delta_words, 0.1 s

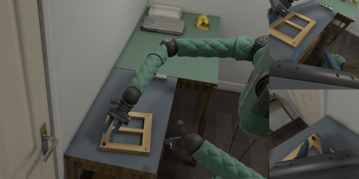R -62 1087 1236, -49 61 -63, -79 0 61, 36. L 245 1027 1133, -17 61 77, 98 0 21, 70. Camera 1156, 3 56 83, 100 -6 0

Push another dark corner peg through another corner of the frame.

R right 23 up 7 away 51 cw 4 L right 2 away 1
